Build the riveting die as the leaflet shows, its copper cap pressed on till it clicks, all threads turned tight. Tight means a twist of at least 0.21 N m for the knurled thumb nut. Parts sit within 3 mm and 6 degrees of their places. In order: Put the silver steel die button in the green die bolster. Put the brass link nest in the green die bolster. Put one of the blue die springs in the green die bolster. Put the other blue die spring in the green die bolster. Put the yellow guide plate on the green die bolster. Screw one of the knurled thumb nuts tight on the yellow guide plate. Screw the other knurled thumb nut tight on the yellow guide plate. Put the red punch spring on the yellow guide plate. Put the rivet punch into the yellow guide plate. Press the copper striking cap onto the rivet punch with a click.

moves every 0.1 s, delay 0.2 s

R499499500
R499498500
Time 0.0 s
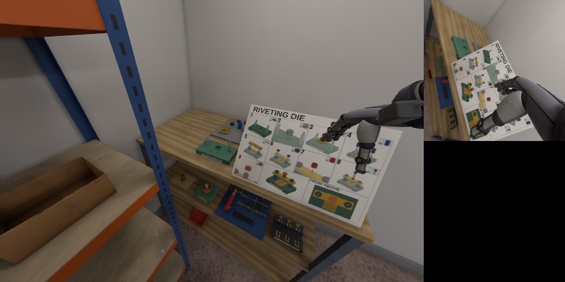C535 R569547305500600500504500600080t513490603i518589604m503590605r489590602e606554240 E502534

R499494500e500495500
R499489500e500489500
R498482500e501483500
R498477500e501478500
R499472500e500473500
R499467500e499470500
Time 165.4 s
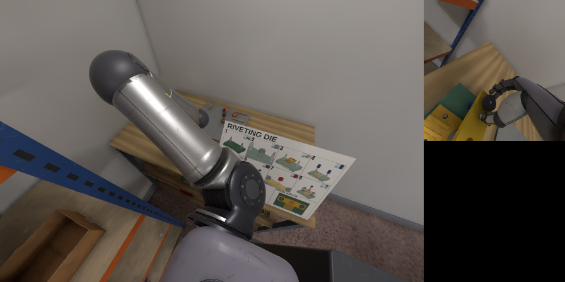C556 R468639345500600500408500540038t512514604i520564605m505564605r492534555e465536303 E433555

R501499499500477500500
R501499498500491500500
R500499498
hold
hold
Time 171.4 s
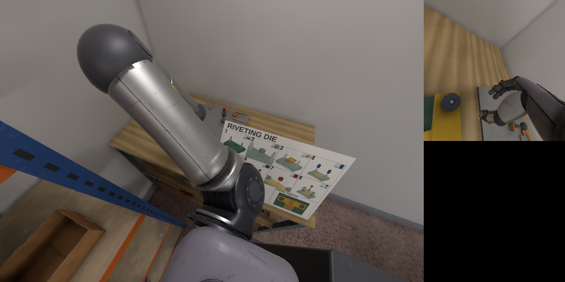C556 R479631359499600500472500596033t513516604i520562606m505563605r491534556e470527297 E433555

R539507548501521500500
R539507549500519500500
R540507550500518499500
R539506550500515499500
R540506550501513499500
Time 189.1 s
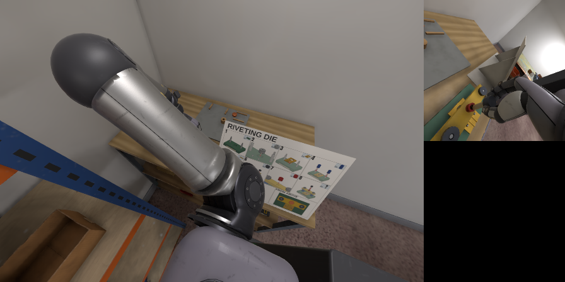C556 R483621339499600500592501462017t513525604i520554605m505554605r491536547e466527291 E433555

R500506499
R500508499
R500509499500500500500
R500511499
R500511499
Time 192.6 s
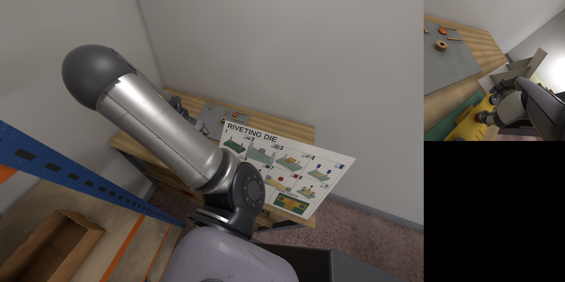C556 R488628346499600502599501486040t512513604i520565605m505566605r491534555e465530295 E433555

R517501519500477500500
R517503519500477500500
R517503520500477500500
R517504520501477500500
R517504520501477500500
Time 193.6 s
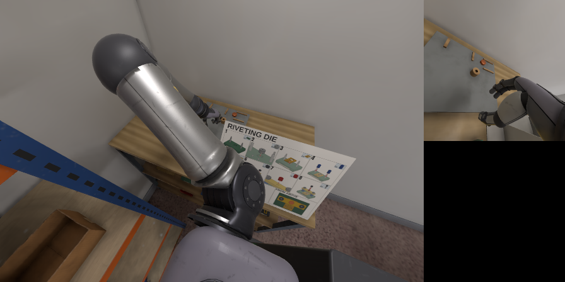C556 R503631364499600500586500552040t512513604i520565605m505566605r491534556e469531302 E433555

R517503519501477500500
R517504519500477500500
R517504519500478500500
R518504520500478500500
R518504520501477499500
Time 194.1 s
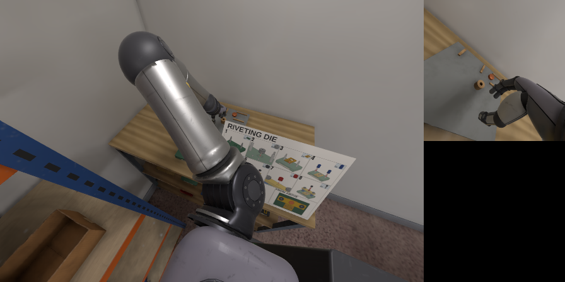C556 R511633374499600500562501579040t512513604i520565605m505566605r491534556e475532310 E433555

R518504520501477500500e521509521
R517503520500477500500
R517503519500478500500
R517504519500478500500
R517504520501477500500
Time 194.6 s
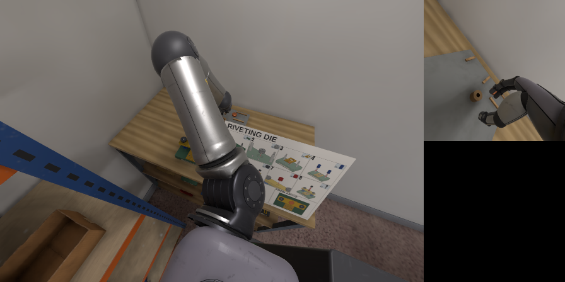C556 R518635383499600500530501595040t512513604i520565605m505566605r491534556e485535319 E433555

R517504520501477500500e533511517
R518504520501477500500e532514516
R517504520500477500500
R517505520500478499500
R517506520500478500500
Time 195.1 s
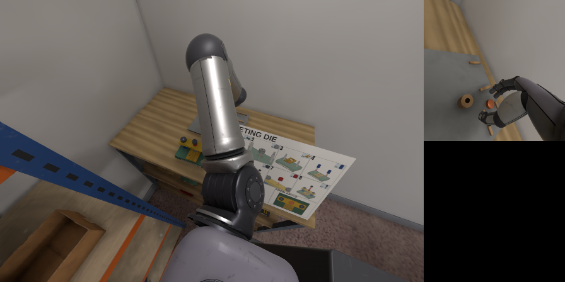C556 R526637392499600500495500600040t512513604i520565605m505566605r491534556e499539327 E433555

R517508520501477500500
R517510519501477500500
R517513519501478500500
R514515516500481500500
R511518512500486500500
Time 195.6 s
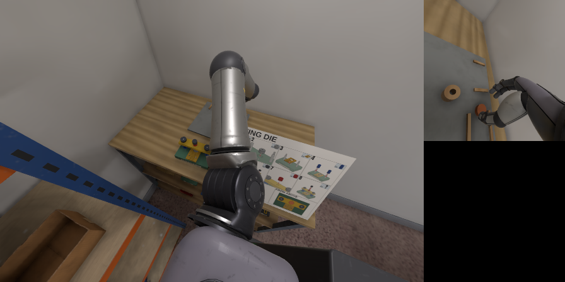C556 R534642403500600500457500590040t512513604i520565605m505566605r491534556e515552334 E433555

R507518507500491499500
R504516503
R501511501501499500500
R499508499
R499504499
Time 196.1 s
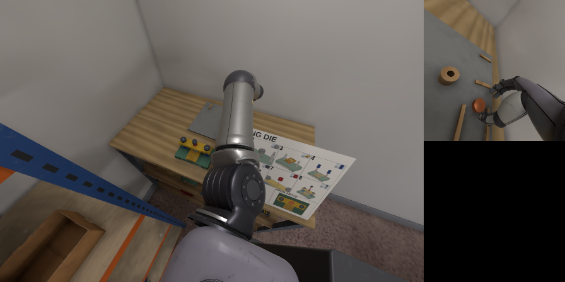C556 R538649406500600499445501584040t512513604i520565605m505566605r491534556e522562336 E433555

R499502499
hold
hold
hold
R499503498500499500500
R499508498
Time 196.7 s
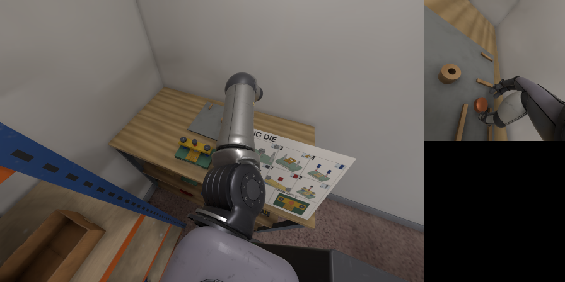C556 R538651406500600500445500584040t512513604i520565605m505566605r491534556e523564336 E433555

R499512498
R499512499
R499510499
R499507499
hold
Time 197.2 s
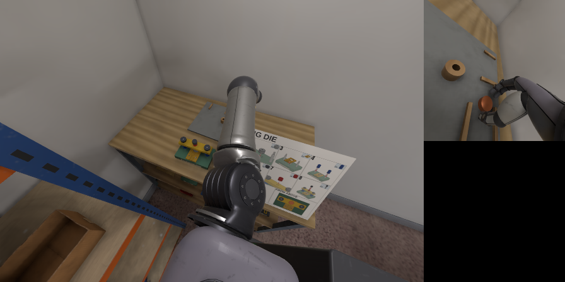C556 R538656406500600500444500583040t512513604i520565605m505566605r491534556e525567336 E433555

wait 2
Rt500504500i500496500m501496500
Rt500505500i500495500
Rm500496500
Rt500504500i500495500m500496500
Rt500504500i500495500m500496500
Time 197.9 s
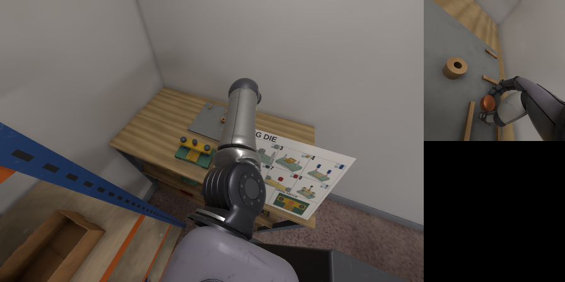C556 R538657406500600500444500583035t512515604i520563605m505563605r491534556e526568336 E433555

Rt500504500i500495500m500496500
Rt500504500i500497500m500496500
Rt500499500i500501500m500496500
Rt501506499i499496499m500498499
Rt502518495i498490497m500493497r500500498
Rt503529490i498485496m499489495
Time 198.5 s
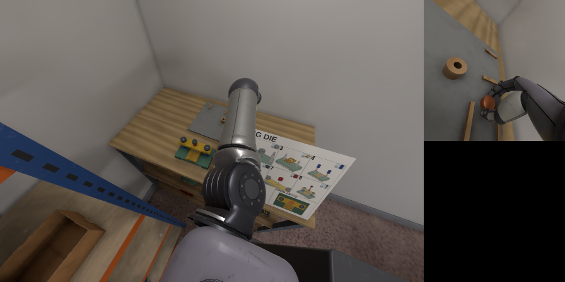C556 R537657406500600500445500583026t512519605i520558606m505558605r491534556e526568336 E433555

Rr500500497
Rt503528489i498485495m499488495
R499494499i498484495m500487495r500500498
R499489498500499500500t503528489r500500498
R496480495500496500500r500500498
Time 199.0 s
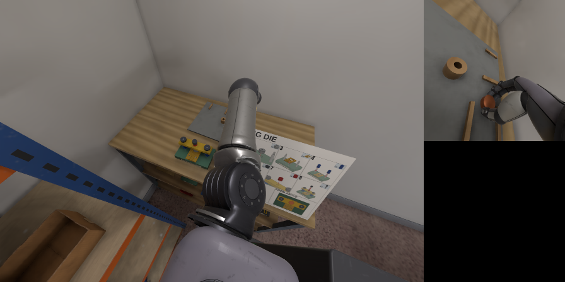C556 R538657406500600500445500583022t512522604i520557605m504557604r491534553e526568336 E433555

R493473491500493500500t503529488i497483494m500486494r500500498
R488471484500487500500r500501498e485476498
R483473478500482500500t504530487r500501498e487475497
R480478475500478500500e488477496
R479482474500477500500r500501498e488481496
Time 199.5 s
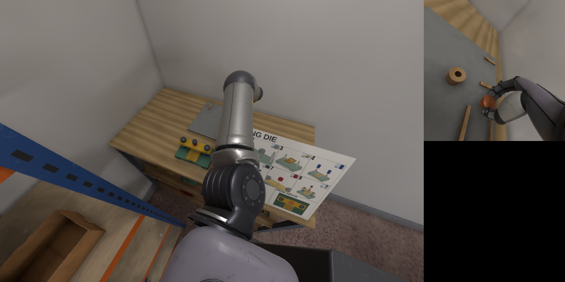C556 R536649404500600500438500578022t512522604i521556605m505557605r491534550e521561336 E433555

R478485474500477500500e489483496
R478487474500477500500
R478487474500477500500
R479488473499477500500
R479489473499477500500
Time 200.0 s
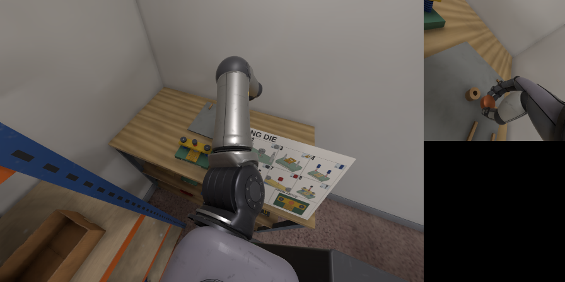C556 R526641393500600501415500553022t512522604i521556605m505557605r491536547e515552334 E433555

R479489474499477500500
R478489474500477500500
R478488474500477500500t506530488i496483494r500501499
R478488474500477500500
R479488474499477500500e488488493
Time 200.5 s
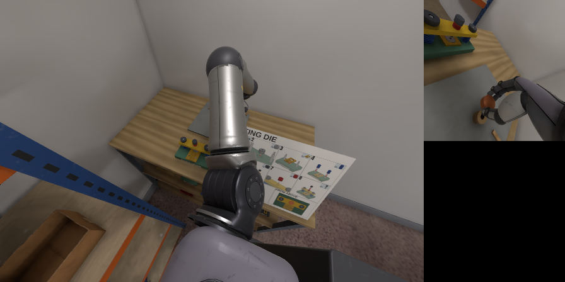C556 R517636381500600500402500520022t512522604i521556605m505557605r491536547e509546332 E433555

R479489474499477500500e488488492
R479489474500477500500e487487491
R479489474500477500500t502531487i499482494m499487495
R479489474500477500500
R479489473499477500500
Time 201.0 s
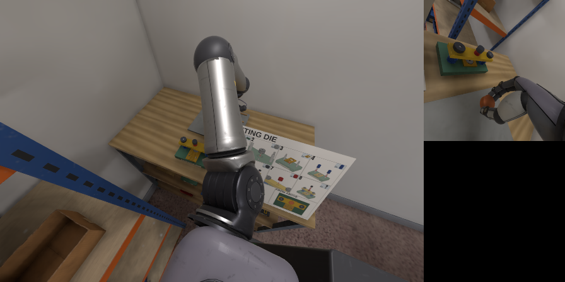C556 R508631370500600500401500484022t515522604i519557605m505556604r491537546e503540328 E433555

R479488473499477500500
R479488474500477499500
R479489474500477500500
R479489474500477500500e485488485
R479490474499477500500t502530487e486489485
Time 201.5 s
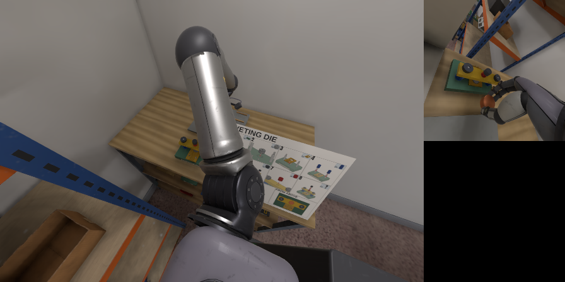C556 R499627359500600500413500450022t513522604i521556605m504556605r491537546e494534322 E433555

R479490474500477500500
R479492474500477500500
R479495474500477500500
R480500475499478500500
R484506479499482500500
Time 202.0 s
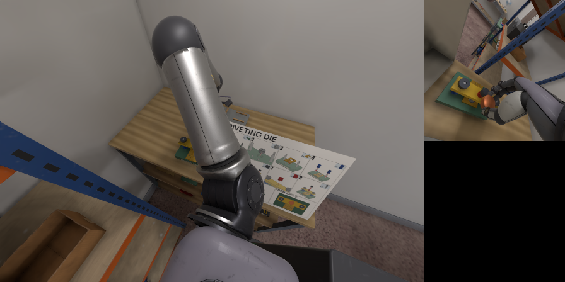C556 R488622346500600501439501421022t512522604i521556605m504556605r491537546e485528313 E433555

R488512485500487500500
R493514491500493500500
R497513496
R500510498
R500507499
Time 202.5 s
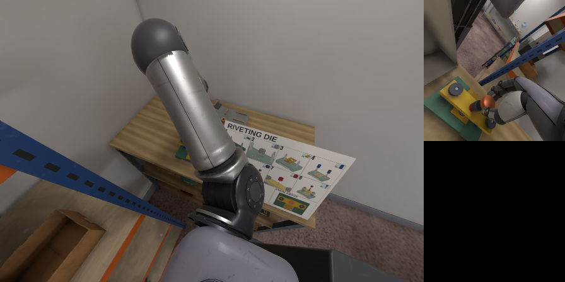C556 R483626339500600500458500409021t512522604i521556605m504557605r491537546e481529311 E433555

hold
hold
hold
R500502500498500499500
R500505500496500499500
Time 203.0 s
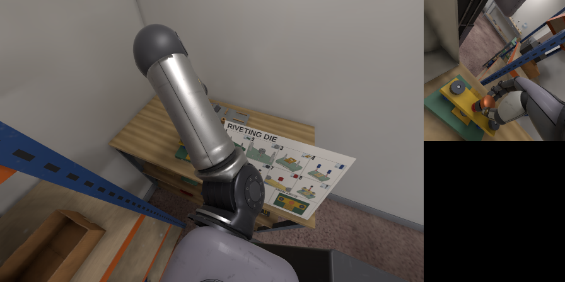C556 R482629339500600500458500409021t512522604i521556605m504557605r491537546e480531313 E433555

R500506500496500499500
R500505500
R500505499
R500505499
R500505499
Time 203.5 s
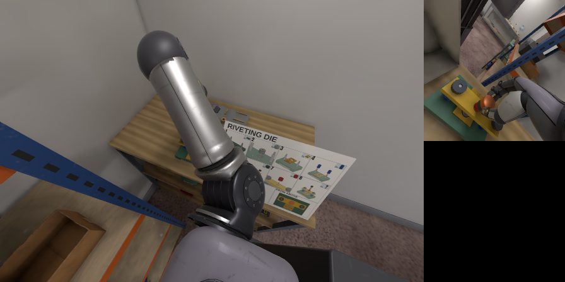C556 R482631339501600496458497409021t512522604i521556605m504556605r491537546e480534315 E433555

R500504499e503502504
R499505499
R499507499
R499508499t505530487i497482493
R499508499
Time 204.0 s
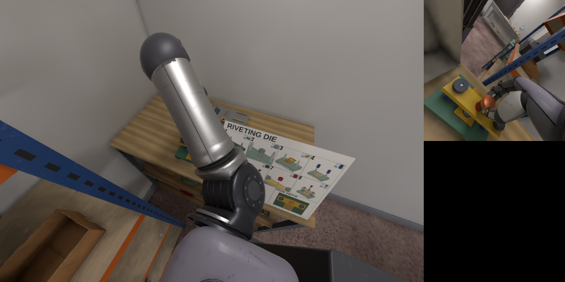C556 R482633340501600496458497409021t512522604i521556605m504556605r491537546e480535317 E433555

hold
Ri497485495
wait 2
R500503499t502516496i498492498m500493498
R500499499500500500500t500499500i500499500m500499500
Rt500498500i500501500m500501500
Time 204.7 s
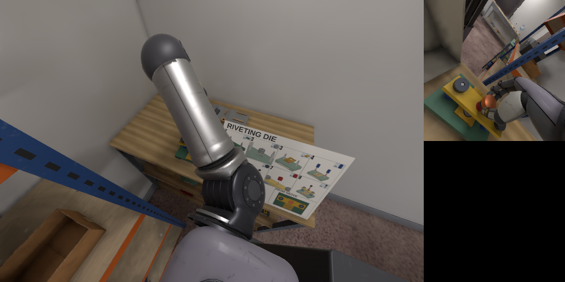C556 R482634340501600496459497409021t512522604i522555605m504556604r491537546e480536317 E433555

Rt500497500i500502500m500503500
R500500499t500497500i500504500m500504500
Rt500494500i500507500m500507500r500499502
Rt500495500i499506500r500498505
Rt501497500m501503501r500498506
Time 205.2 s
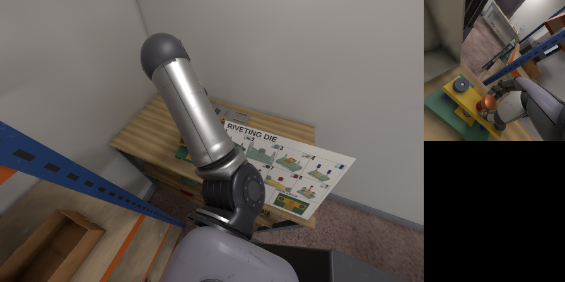C556 R483634339501600496458497409029t512517604i522559605m504560604r491537546e481535316 E433555

R500497499t501495500i499506500m501505501r500498506
R500494499t501494500i499507500m501507500r500499504
R500488499m500506500r500500503
R500481499
R500472499m500501500
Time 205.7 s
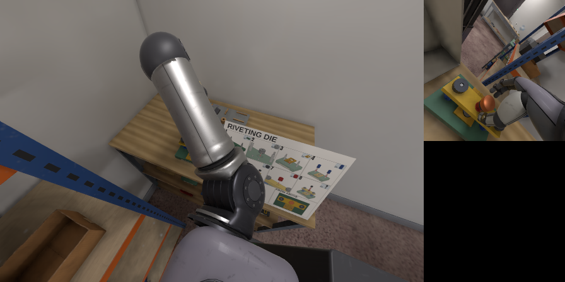C556 R483632339501600496458497409046t513510604i520569605m505569605r491534554e481535316 E433555

R500462498
R500456498e506477481
R500458499
R500465499
R500474499
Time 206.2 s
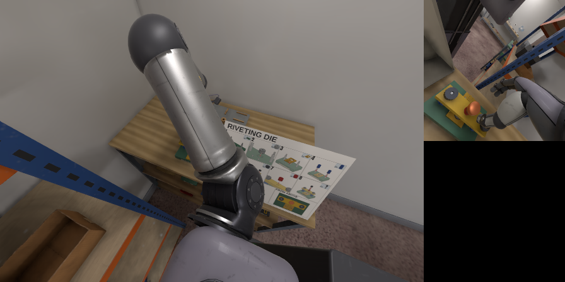C556 R482618339501600496459497409050t513508604i520571605m505571605r491534555e481527310 E433555

R499483499
R499491499
hold
hold
hold
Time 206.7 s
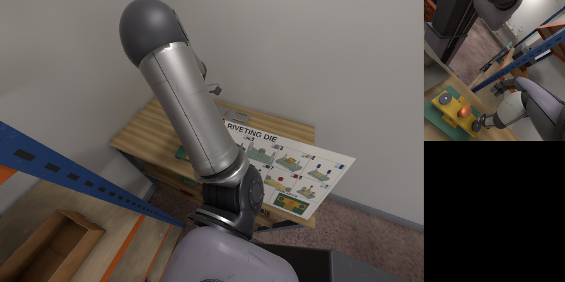C556 R482609339501600496459497409050t513508604i520571605m505571605r491534555e483522305 E433555

hold
hold
hold
hold
hold
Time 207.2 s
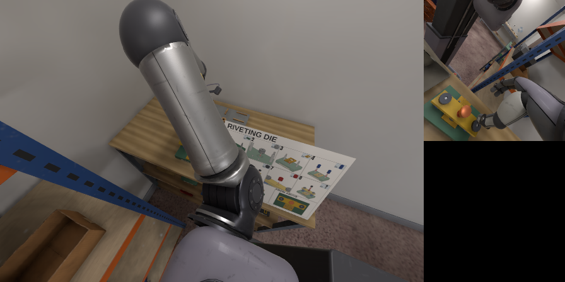C556 R482609339501600496459497409050t513508604i520571605m505571605r491534555e483522305 E433555

hold
hold
hold
hold
hold
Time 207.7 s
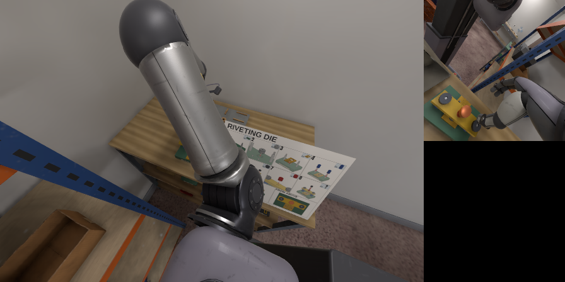C556 R482609339501600496459497409050t513508604i520571605m505571605r491534555e483522305 E433555

done
